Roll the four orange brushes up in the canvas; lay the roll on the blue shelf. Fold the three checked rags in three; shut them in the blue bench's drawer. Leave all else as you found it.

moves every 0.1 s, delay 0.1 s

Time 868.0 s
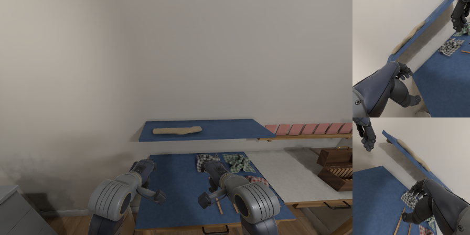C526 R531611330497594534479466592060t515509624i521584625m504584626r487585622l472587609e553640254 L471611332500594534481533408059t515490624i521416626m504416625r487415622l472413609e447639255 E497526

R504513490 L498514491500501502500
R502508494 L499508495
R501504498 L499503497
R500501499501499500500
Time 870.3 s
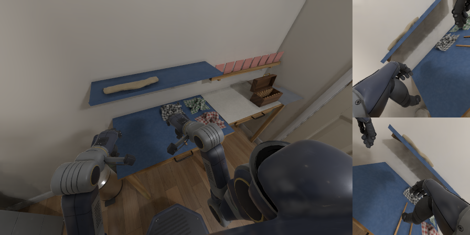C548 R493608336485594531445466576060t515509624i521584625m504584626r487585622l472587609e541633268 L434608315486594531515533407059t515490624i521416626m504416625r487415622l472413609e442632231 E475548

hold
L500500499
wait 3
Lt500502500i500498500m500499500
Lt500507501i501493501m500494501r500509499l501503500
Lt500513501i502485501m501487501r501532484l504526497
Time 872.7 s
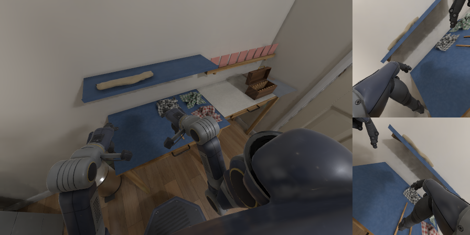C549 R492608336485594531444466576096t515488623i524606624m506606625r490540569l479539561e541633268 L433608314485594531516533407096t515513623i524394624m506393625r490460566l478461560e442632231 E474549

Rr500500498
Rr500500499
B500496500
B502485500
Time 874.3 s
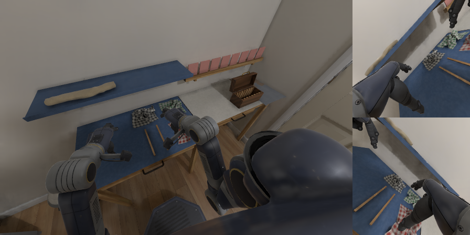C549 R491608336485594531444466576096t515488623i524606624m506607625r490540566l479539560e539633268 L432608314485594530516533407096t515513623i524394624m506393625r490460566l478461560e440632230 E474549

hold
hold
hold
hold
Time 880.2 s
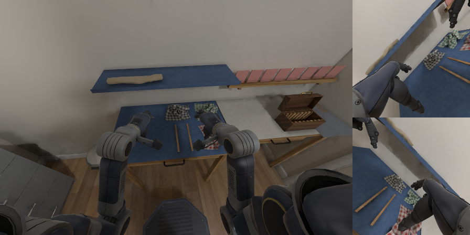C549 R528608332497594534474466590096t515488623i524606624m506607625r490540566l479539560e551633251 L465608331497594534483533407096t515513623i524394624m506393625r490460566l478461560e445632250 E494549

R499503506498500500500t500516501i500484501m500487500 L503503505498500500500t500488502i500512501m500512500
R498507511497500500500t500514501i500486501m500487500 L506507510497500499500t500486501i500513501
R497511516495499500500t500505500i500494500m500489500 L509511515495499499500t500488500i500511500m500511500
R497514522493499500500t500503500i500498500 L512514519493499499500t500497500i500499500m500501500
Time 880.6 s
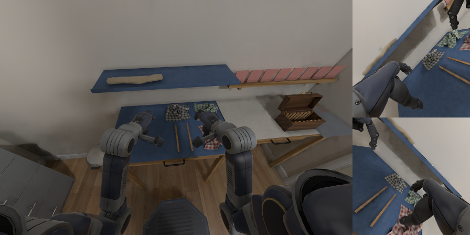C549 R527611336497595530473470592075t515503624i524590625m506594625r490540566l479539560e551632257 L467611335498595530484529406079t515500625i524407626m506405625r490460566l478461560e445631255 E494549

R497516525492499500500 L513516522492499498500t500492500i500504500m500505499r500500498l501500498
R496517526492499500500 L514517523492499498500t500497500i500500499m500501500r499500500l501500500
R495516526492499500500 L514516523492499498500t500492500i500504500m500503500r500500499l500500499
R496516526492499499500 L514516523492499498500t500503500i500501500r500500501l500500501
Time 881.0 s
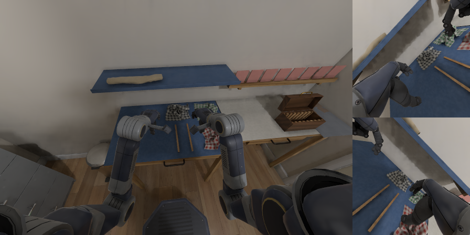C549 R526618347496598518472482594070t515504624i524590625m506590625r490540566l479539560e552630268 L474618345499598517486517402068t515493625i524410625m506409625r490460565l479461559e447628264 E494549

R496517527492500499500 L514516523493499498500t500503500i500501500m500502500
R496517527492500500500 L514517523493499498500m500501500
R496516526492499500500 L513517523492499498500
R496517526493499500500 L511517523492499498500
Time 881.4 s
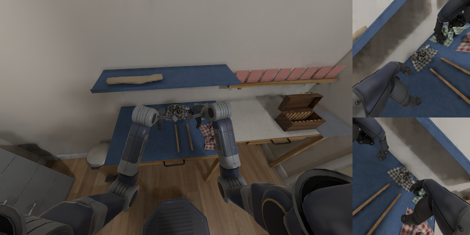C549 R524626359497600504471495596070t515505624i524590625m506590625r490540566l479539560e552626279 L480626355502600504488505401069t515495625i523411625m506410625r490460566l479461560e450624273 E494549

R495518526493499500500 L510517524493500498500
R496518525493500500500 L507518524493500499500
R497518525493500499500 L504518524494499499500
R497518525494500499500 L501519524494499499500
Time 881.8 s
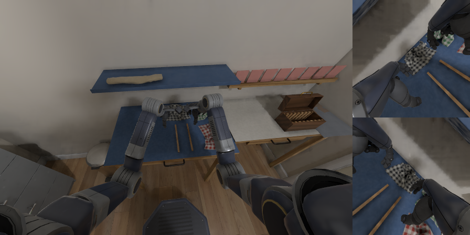C549 R522635371497600491470507595070t515505624i524590625m506590625r490540566l479539560e552621288 L484635365503600492489492401069t515495625i524411625m506410625r490460566l479461560e453618282 E494549

R497518524494500500500 L499519523494500499500
R497517521495500500500 L498516521495500499500
R498513516497500499500 L498513517496500499500
R499509510498500499500 L498509511
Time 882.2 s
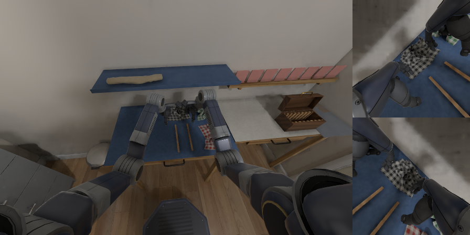C549 R521643380498598482470517594070t515505624i524590625m506590625r490540566l479539560e550615296 L484643375505598482489483402069t515495625i524411625m506410625r490460566l479461560e454612289 E494549

R499505506499500500500 L498505506499500500500
R499501502
hold
L500500499
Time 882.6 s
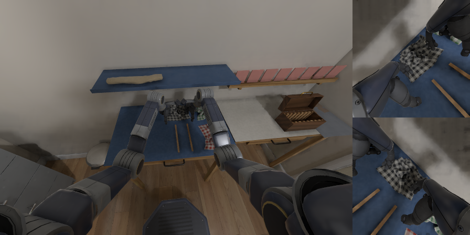C549 R521645383499598480470519593070t515505624i524590625m506590625r490540566l479539560e550614298 L484645378505598480489481403069t515495625i524411625m506410625r490460566l479461560e454610291 E494549

hold
hold
R500501499 L500501499
R500503499 L499503499
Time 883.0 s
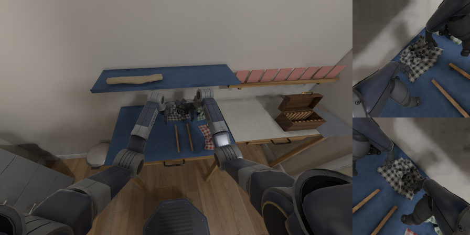C549 R521645383499598480470518593070t515505624i524590625m506590625r490540566l479539560e550614298 L484645378505598480489481402069t515495625i524411625m506410625r490460566l479461560e454610291 E494549

R499506499500501499500 L499505499
R499508499 L499507499500499501500
R499508498 L499508499
R499508498 L500508499
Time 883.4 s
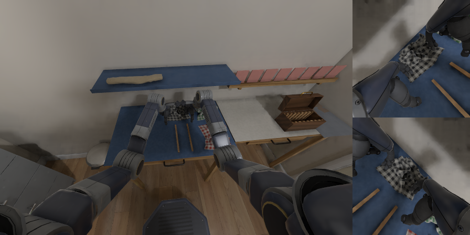C549 R521648383499598480471519594070t515505624i524590625m506590625r490540566l479539560e550614297 L484648378505598480489481402069t515495625i524411625m506410625r490460566l479461560e454611290 E494549

R499508499501500499500 L500508499
R500507499 L499508499501499501500
R499506499 L499506499
R499504499500501500500 L500504499
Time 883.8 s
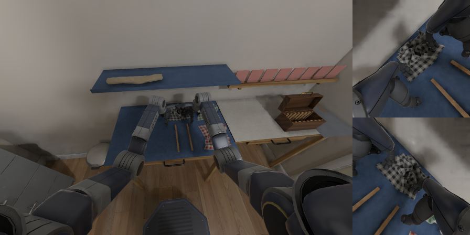C549 R521652383500598481471518594070t515505624i524590625m506590625r490540566l479539560e549615296 L483652378504598481490481402069t515495625i524411625m506410625r490460566l479461560e454612289 E494549

L500502499
R500500499
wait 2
R500501499
L499501498
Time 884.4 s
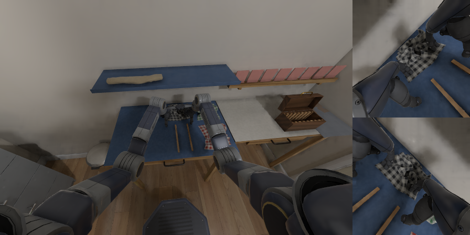C549 R520653384500598481472518594070t515505624i524590625m506589625r490540566l479539560e549616296 L484653379504598481491482402069t515495625i524411625m506411625r490460566l479461560e454612289 E494549

R500501498
Rm501500501 L500501499
hold
hold
Rm500500501 L498501498
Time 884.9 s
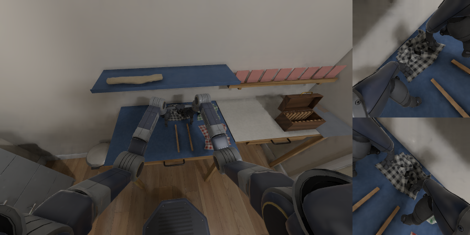C549 R521653384500598481472518594070t515505624i524590625m507589625r490540566l479539560e549616296 L484653379504598482491482402069t515495625i524411625m506411625r490460566l479461560e454612290 E494549

L495501498499499500500
L492501498499498500500
L490501498499498500500m500499501
L489501498499498501500
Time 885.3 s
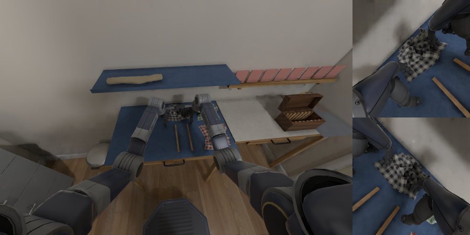C549 R520653384500598481472518594070t515505624i524590625m507589626r490540566l479539560e549616296 L481653378504598481493482402069t515495625i524411625m507411625r490460566l479461560e453612289 E494549

L488501498500498501500
Rm499500500 L488501498500497500500
L488501498499497500500m500498501
L489501499499498501500
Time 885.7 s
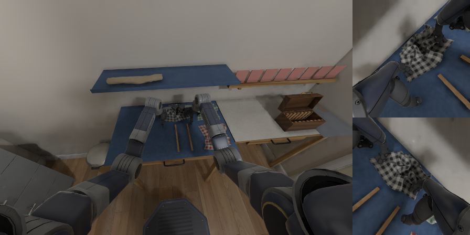C549 R520653384500598481472518594070t515505624i524590625m506589625r490540566l479539560e549616296 L476653378504598482496482402069t515495625i524411625m507411625r490460566l479461560e451613288 E494549

L489501498499498501500
L491502498499498500500m499498500
L494502498499498500500
L496502498
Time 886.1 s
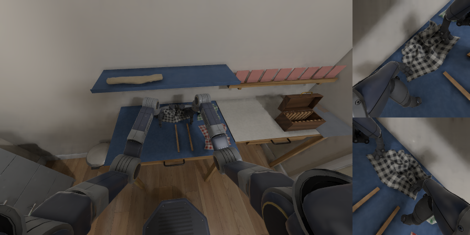C549 R520653384500598481471518594070t515505624i524590625m506589625r490540566l479539560e549616296 L473653378504598481499481402069t515495625i524411625m507410625r490460566l479461560e451614288 E494549

Lm499499500
hold
Rm500501500
L499501499
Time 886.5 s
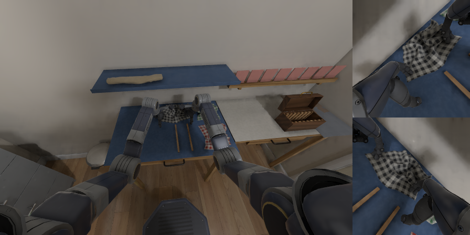C549 R520653384500598481471518594070t515505624i524590625m506589625r490540566l479539560e549616296 L473653378504598481499481402069t515495625i524411625m506411625r490460566l479461560e450614288 E494549

hold
Lm499499501
R499501499499501499500 L498501499
R498501500499503499500 L496501500500499501500
R497501500500505499500m501501501 L494501501500497501500
R496501500500506499500 L494501501499497500500
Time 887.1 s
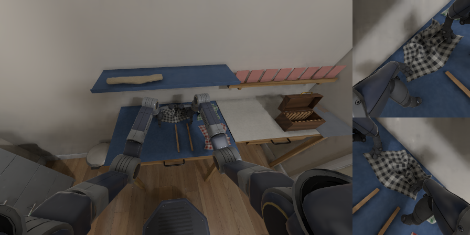C549 R520653384500598481476518595069t515505624i524590625m506588625r490540566l479539560e549616296 L471653379503598482501482402069t515495625i524411625m506411625r490460566l479461560e450614288 E494549

R496501500500506499500 L493501502499497500500
R496501501499506498500 L493501502499497501500
R496501501499505498500 L494501501500497501500m500498500
R497501500500504499500m500504500 L496501501
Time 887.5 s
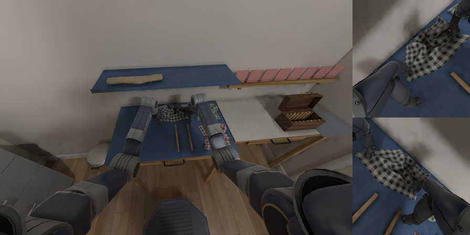C549 R518653385500598481485519597069t515505624i524590625m507587625r490540566l479539560e547615297 L469653380503598482505481402069t515495625i524411625m506411625r490460566l479461560e450613289 E494549

L498501500
Lm500497500
Rm499504501 L499501499
hold
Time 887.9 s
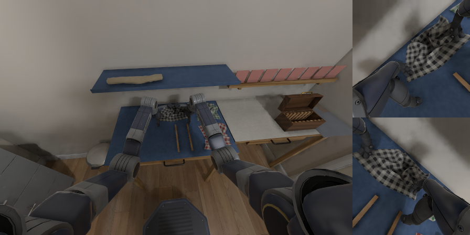C549 R518653385500598482487518597069t515505624i524590625m506589625r490540566l479539560e547615297 L468653380503598482506482402069t515495625i524411625m506411625r490460566l479461560e450613289 E494549

Lm500497501
Rm500504501
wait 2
Rm500504500 B500502500
B500504500
B500505500
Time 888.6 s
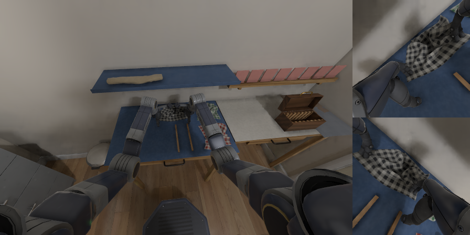C549 R518653385500598482487518597070t515505624i524590625m506590625r490540566l479539560e546615297 L468653380503598482506482402069t515495625i524411625m507410625r490460566l479461560e449613289 E494549

R498501499 B500506500
B500507500
R499501499499500500500 B500507500
B500508500
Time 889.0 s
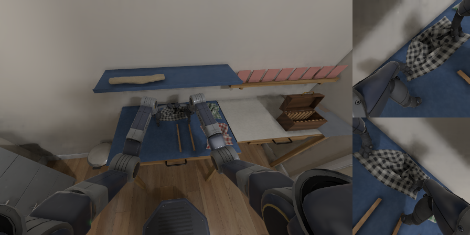C549 R518653385500598482487518597071t515505624i524590625m506591625r490540566l479539560e547615297 L468653380503598482506482402070t515495625i524411625m507410625r490460566l479461560e450613289 E494549

B500509500
Rm501501501 Lm499499500 B500510500
B500510500
B500510500
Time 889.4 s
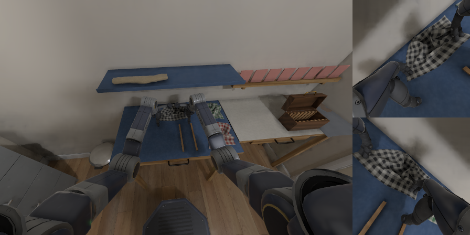C549 R518653385500598482487518597070t515505624i524590625m506591625r490540566l479539560e547615297 L468653380503598482506482402070t515495625i524411625m506410625r490460566l479461560e450613289 E494549

Rm501501501 Lm500500501 B500510500
Rm501501501 B500510500
B500510500
Rm501501500 B500509500
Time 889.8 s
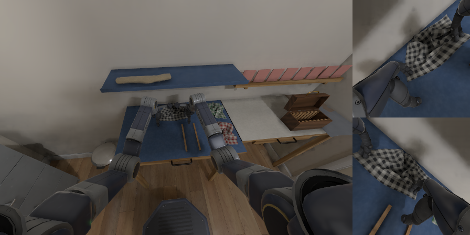C549 R518653385500598482487518597070t515505624i524590625m507590626r490540566l479539560e547615297 L468653380503598482506482402069t515495625i524411625m507411625r490460566l479461560e450613289 E494549

B500508500
Rm500501500 B500507500
B500507500
Lm499498500 B500506500
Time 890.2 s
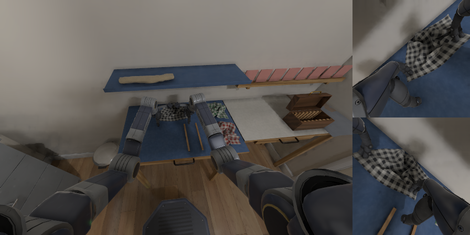C549 R518653385500598482487518597070t515505624i524590625m506589625r490540566l479539560e547615297 L468653380503598482506482402069t515495625i524411625m507411626r490460566l479461560e450613289 E494549

B500504500
B500502500
hold
B500501500
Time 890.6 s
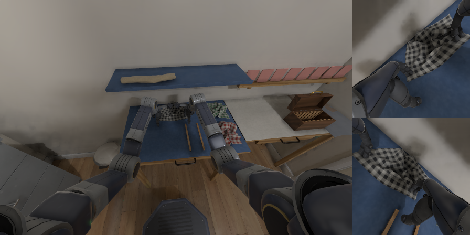C549 R518653385500598481487518597070t515505624i524590625m506589625r490540566l479539560e547615297 L469653380503598482506482402069t515495625i524411625m506411625r490460566l479461560e450613289 E494549

hold
B500502500
B500504500
B500505500
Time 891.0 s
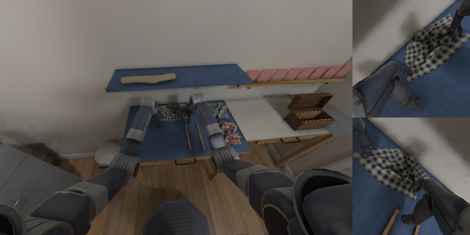C549 R518653385500598481487518597070t515505624i524590625m506589625r490540566l479539560e547615297 L468653380503598482506482402069t515495625i524411625m506410625r490460566l479461560e450613289 E494549

R498501498 B500505500
B500506500
B500507500
Rm500502501 B500508500
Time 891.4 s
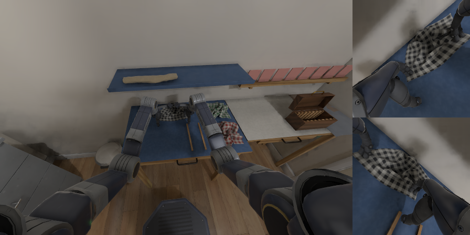C549 R518653385500598481487518597070t515505624i524590625m506589625r490540566l479539560e547615297 L468653380503598482506482402069t515495625i524411625m506410625r490460566l479461560e450613289 E494549

Lm500499501 B500509500
B500509500
B500509500
B500510500
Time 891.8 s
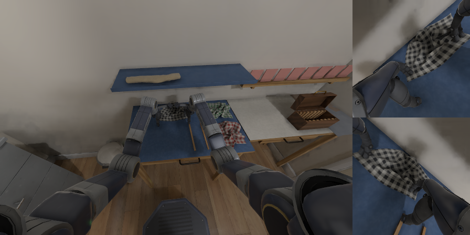C549 R518653385500598482487518597070t515505624i524590625m506589626r490540566l479539560e547615297 L469653380503598482506482402069t515495625i524411625m506411626r490460566l479461560e450613289 E494549

B500510500
Rm501502500 Lm500499500 B500510500
B500511500
B500511500
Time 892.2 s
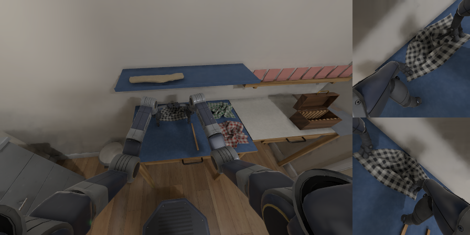C549 R518653385500598482487518597070t515505624i524590625m506590625r490540566l479539560e547615297 L468653380503598482506482402069t515495625i524411625m507411625r490460566l479461560e450613289 E494549

B500510500
B500509500
B500509500
B500508500
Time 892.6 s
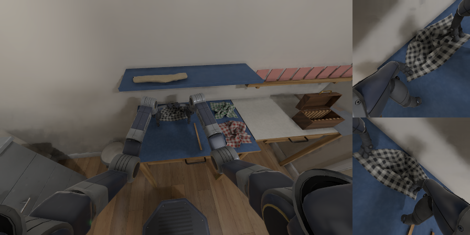C549 R518653385500598482487518597070t515505624i524590625m506590625r490540566l479539560e547615297 L468653380503598482506482402069t515495625i524411625m507411625r490460566l479461560e450613289 E494549

Lm499498500 B500508500
B500507500
B500506500
Lm499499501 B500505500
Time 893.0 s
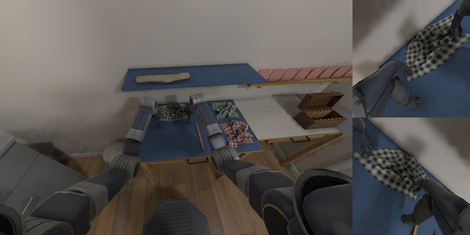C549 R518653385500598481487518597070t515505624i524590625m506590625r490540566l479539560e547615297 L469653380503598482506482402069t515495625i524411625m506410625r490460566l479461560e450613289 E494549

Rm500501501 B500505500
hold
B500502500
hold
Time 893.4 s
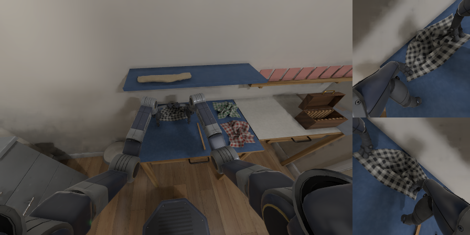C549 R518653385500598482487518597070t515505624i524590625m506589626r490540566l479539560e547615297 L469653380503598482506482402069t515495625i524411625m506411625r490460566l479461560e450613289 E494549

hold
R499500499500500500500 L498500499500500500500
R497500498 L497500497
R494500495 L494500495m500499500
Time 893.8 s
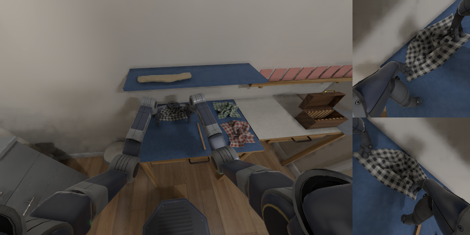C549 R518653385500598482487518598070t515505624i524590625m506589626r490540566l479539560e547615297 L468653380503598482506482402069t515495625i523411625m506410626r490460566l479461560e450613288 E494549

R491500493500500500500m501501500 L492500494500500500500
R488500491 L489500492
R486500490 L486500490501500500500
R484500488501500500500 L484501488
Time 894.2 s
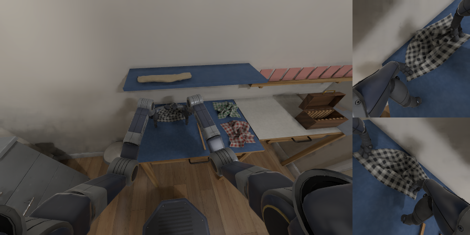C549 R513653381500598482487518598070t515505624i524590625m507590626r490540566l479539560e545617294 L463653376503599483506483402070t515495625i524411625m506410625r490460566l479461560e448617285 E494549

R484501485 L483500485501500500500m501501500
R489501479501500500500m500500499 L488500479
R494500475502499500500 L494501475501500500500
R497500473m499500500 L496500474502500500500
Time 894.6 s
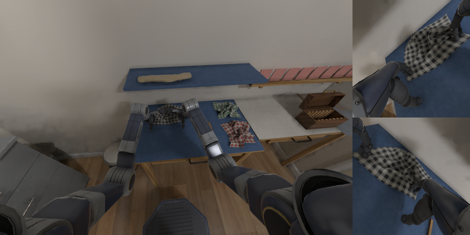C549 R508653373500599485487515598070t515505624i524590625m507590625r490540566l479539560e545621288 L458653368503599485506485401070t515495625i524411625m507410625r490460566l479461560e446622276 E494549

R498500473501500501500m499500500 L497500473
R498500474502500501500 L499501473501500501500m499501500
R500500473m500499500 L500501474501500501500m499500500
R502500473501500500500 L502500473501500500500
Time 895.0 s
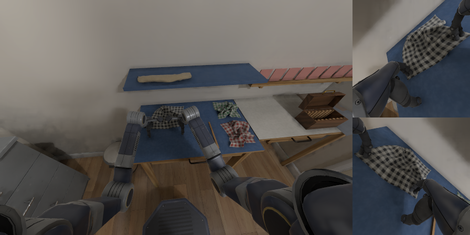C549 R507653361499599488487512598070t515505624i524590625m506590625r490540566l479539560e547627278 L457653357503599488506488401069t515495625i524411625m506411625r490460566l479461560e445628265 E494549

R503500473 L503500473501500500500
R503500473501500500500 L503500473501500500500
R503501473 L503500473501500500500
R503501473501500500500 L503501473501500500500
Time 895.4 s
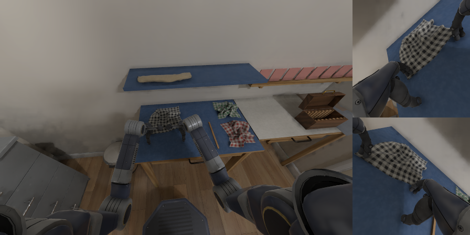C549 R508653351499599489487510599070t515505624i524590625m506589625r490540566l479539560e548630269 L458654346503599490506490401069t515495625i524411625m506410625r490460566l479461560e445631257 E494549

R503500473 L503501473501500500500
R502500473501500500500 L503500473501500500500
R502500474502500500500 L503500473
R503500474 L503501473501500500500
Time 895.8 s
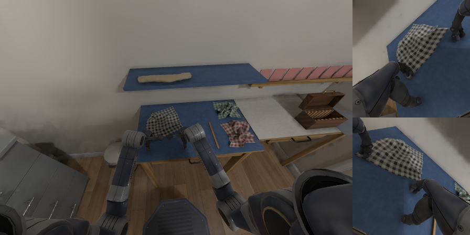C549 R509654338499600492487508599070t515505624i524590625m506589625r490540566l479539560e550633255 L460654333503600492506492400069t515495625i524411625m506410625r490460566l479461560e444633242 E494549

R503500473501500500500 L503501473
R502501474503500500500 L503501475502500501500
R502502477504500500500 L502502477504500501500
R502503481507500500500 L501503481508500501500
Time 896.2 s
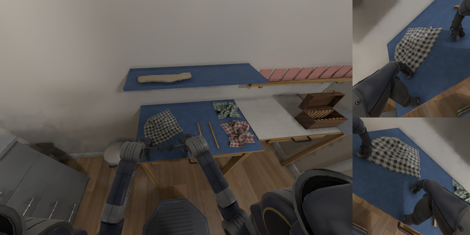C549 R511654328499600496487504599070t515505624i524590625m506589625r490540566l479539560e552632242 L461654323502600497506497400070t515495625i524411625m506410625r490460566l479461560e443632228 E494549

R501504485511500501500 L501504485511500501500m501501500
R501504487512500501500 L502505486511500501500
R502504487512500501500 L502505487511500501500
R502505488512500502500 L501505488512500501500
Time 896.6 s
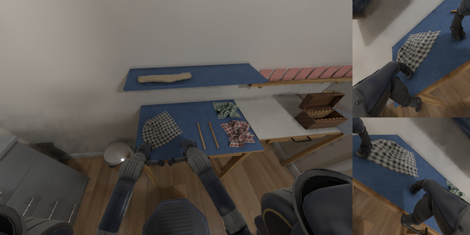C549 R511656322497599514487486598070t515505624i524590625m506589625r490540566l479539560e556629225 L461656318500599514506514401070t515495625i524411625m507410625r490460566l479461560e441628211 E494549

R502505489512500502500 L501505489513500501500
R501505490513500501500 L501505490513500501500m499501500
R501505491512500501500 L501505491512500502500
R502504493510501501500 L500504492510500502500
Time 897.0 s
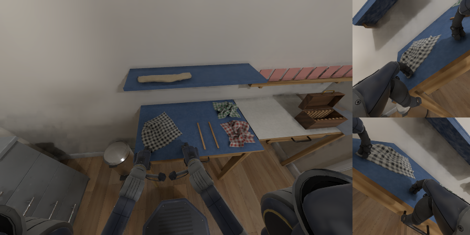C549 R512658319495595532487468594070t515505624i524590625m506589625r490540566l479539560e558622211 L461658314498595533506533406069t515495625i524411625m506411625r490460566l479461560e441620198 E494549

R501504494509500501500 L501504494509500501500
R500503495507500501500 L501503496507500500500
R500502496505500501500 L501502496505500500500
R500502497504500500500 L501501497504500500500
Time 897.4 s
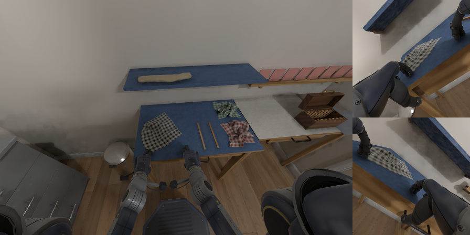C549 R512659317494590542488457590070t515505624i524590625m506589625r490540566l479539560e556617204 L462659312497590543505543410069t515495625i524411625m506411625r490460566l479461560e446616191 E494549

L501501498
R500500500501500500500
hold
hold
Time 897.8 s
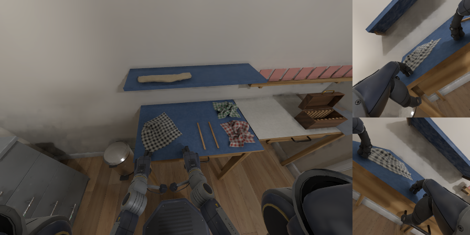C549 R511659317494590544488455589070t515505624i524590625m506589625r490540566l479539560e554616202 L462660312497590544505544411069t515495625i524411625m506411625r490460566l479461560e448615190 E494549

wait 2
L499500500
L499500501
R500500501
hold
